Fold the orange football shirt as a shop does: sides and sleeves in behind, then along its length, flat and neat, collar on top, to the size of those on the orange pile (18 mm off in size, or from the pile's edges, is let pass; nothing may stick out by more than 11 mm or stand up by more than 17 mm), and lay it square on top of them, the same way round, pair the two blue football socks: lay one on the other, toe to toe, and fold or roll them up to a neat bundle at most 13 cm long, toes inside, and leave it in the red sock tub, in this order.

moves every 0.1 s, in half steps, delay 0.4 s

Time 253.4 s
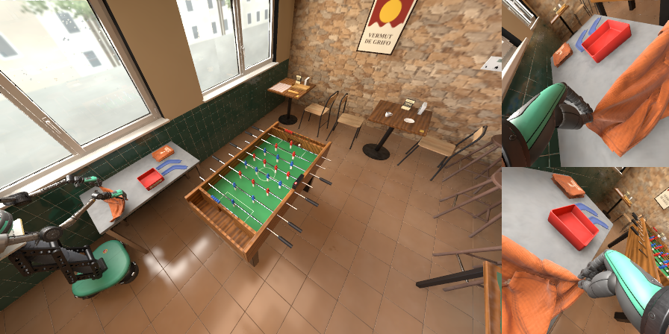C548 R182824456501600501547498588000t516540624i523553626m505549626r487547621l472549609e147769353 L102823495501600501433501426000t515462626i522448626m509448626r487453621l472451609e015773427

R500498500 L500498500
R500498500 L500498500
R498492498 L498494500
R494482492502502500500e507508484 L498486498502500498500
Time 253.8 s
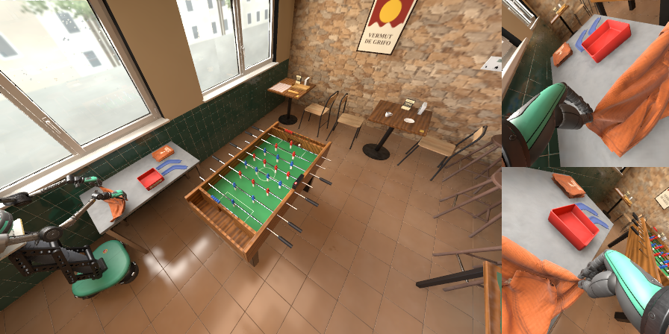C548 R182825456501600501547498588000t516540624i523553626m505549626r487547621l472549609e147769353 L102824495501600501433501426000t515462626i522448626m509448626r487453621l472451609e015774427

R491474488504502498500e515510473 L494480496
R489468485504502496500e522508469 L492476496504500496500
R487464483504502498500e524504467 L494470496504498496500
R485462483504502498500e526500465 L494470496504498496500
R485458483506502496500e520502467 L494466498504500496500
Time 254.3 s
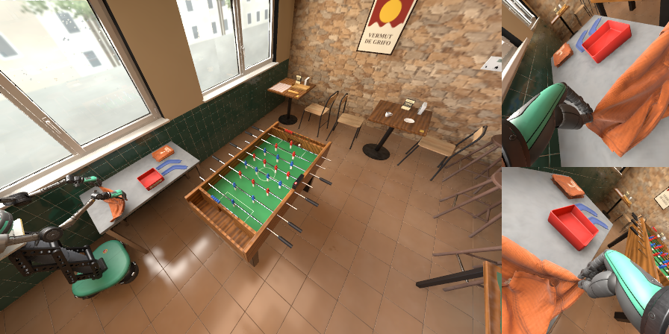C548 R181823455501600502548497588000t516540624i523553626m505549626r487547621l472549609e148771350 L101822495501600502433502426000t515462626i522448626m509448626r487453621l472451609e013773427

R483454483506502496500 L492464500506500494500
R483450481506502496500 L492460500506498494500
R483446481506502496500 L492458498506498494500
R483442483508502496500 L492456500506500494500
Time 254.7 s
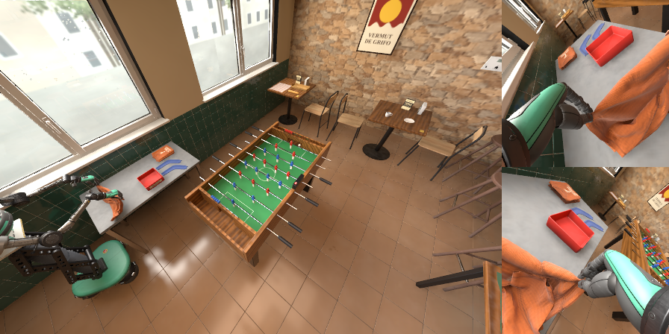C548 R178815452504600506549493587000t516540624i523553626m505549626r487547621l472549609e153771343 L100816494504600505434507426000t515462626i522448626m509448626r487453621l472451609e010773426

R485442485508502496500 L494452502506500494500
R487440487506504496500 L494450502506498492500
R489438489506504494500 L494450504506498492500
R490436492508502494500 L494448506508498492500
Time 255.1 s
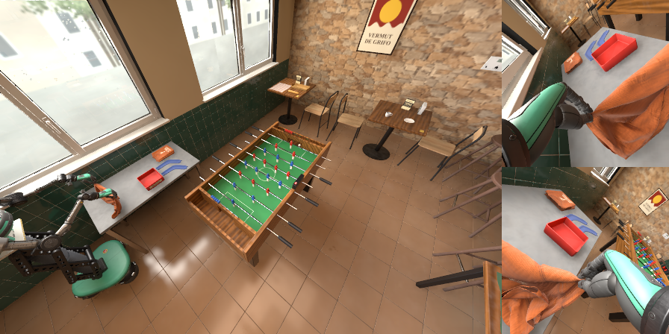C548 R175804448507599512550487585000t516541624i523553626m505549626r487547621l472549609e153773337 L098808494508599510435513425000t515462626i522448626m509448626r487453621l472451609e006772426

R492434494508502494500 L494446504508500494500
R496432496510504495500 L496444506508500492500
R496430500510504493500 L496444508508500490500
R496430504510504493500 L497442510510498491500
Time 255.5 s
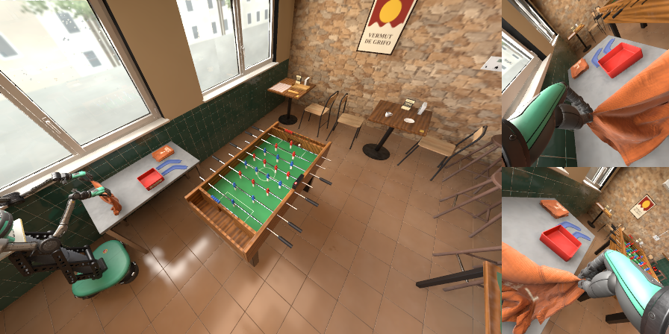C548 R172791446511598517552480583000t516541624i523553626m505549626r487547621l472549609e154774335 L097797495513598515436520426000t515462626i522448626m509448626r487453621l472451609e003770426

R494430506510504493500 L499440514510498493500
R494430506512504493500 L501438516510498491500
R494430506512504493500e509486518 L501440518510500491500
R494430506510504493500 L501442518512500491500
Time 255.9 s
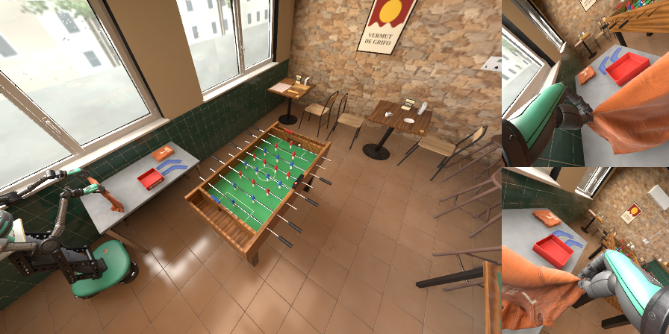C548 R172779445515596523553472580000t516541624i523553626m505549626r487547621l472549609e155773336 L096787497518596521438528427000t515462626i522448626m509448626r487453621l472451609e001769426

R494432506510504491500 L503442518510500491500
R494436508510504493500 L505444520510498493500
R496438508510502493500 L505446520510498493500
R500442508508502494500 L507448518508500492500
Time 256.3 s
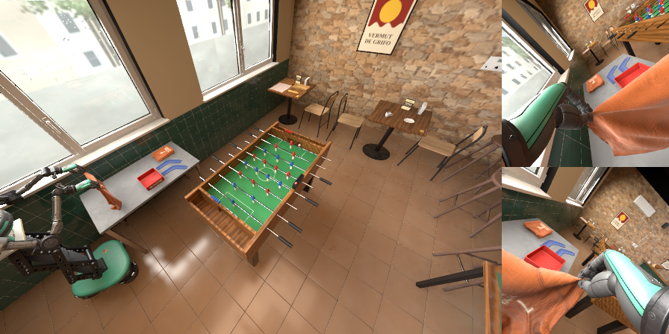C548 R170762447522592532553461575000t516541624i523553626m505549626r487547621l472549609e156770341 L096772501525592530441539429000t515462626i522448626m509448626r487453621l472451609e001767428

R503444510508502494500e517474521 L509450518506500494500
R507448512506502494500e521470521 L513454521506500494500
R511452515506502494500e513474523 L515458521506500494500
R511456517506502496500e507478524 L515460519506500494500
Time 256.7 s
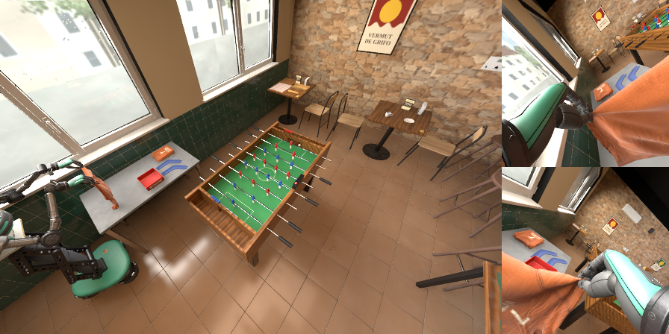C548 R170748449528588538552453571000t516541624i523553626m505549626r487547621l472549609e157767346 L098761505530588537444547432000t515462626i522448626m509447626r487453621l472451609e003765432

R513458517506502496500 L513462519506500496500
R513462515504502496500i495473487 L513466519504500496500
R511466515504502496500e511474515 L511468517504500496500
R509470512504502496500e518472507 L511472515504500496500
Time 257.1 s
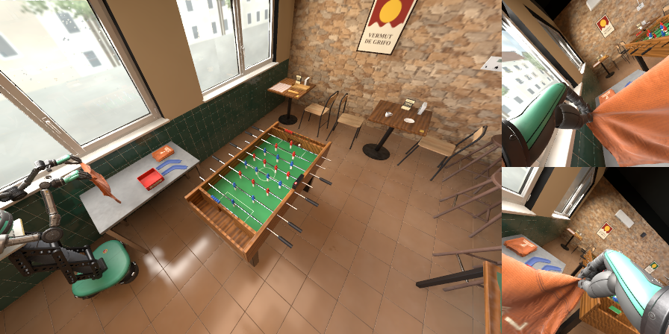C548 R171737452532585542552447568000t516541624i523553626m505549626r487547621l472549609e160761351 L100751510533585540446553434000t515462626i522448626m509447626r487453621l472451609e007764436

R510474508504502498500t505541476m501486492e518474505 L509476512504500496500
R506484506e512484503 L506486508
hold
Ri495473486 L500498500
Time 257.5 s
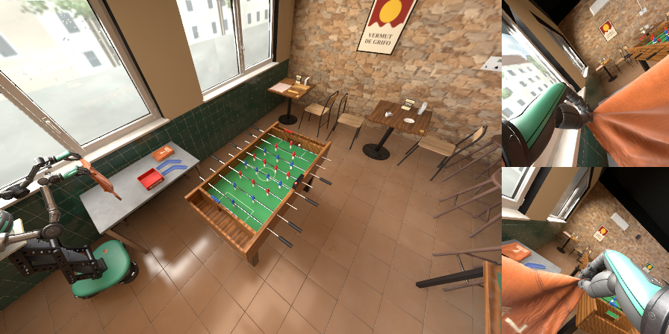C548 R174729456535583544551444565000t516540624i523553626m505549626r487547621l472549609e162756354 L103744514536583543447556436000t515462626i522448626m509447626r487453621l472451609e011761440

hold
Rt505541476
hold
hold
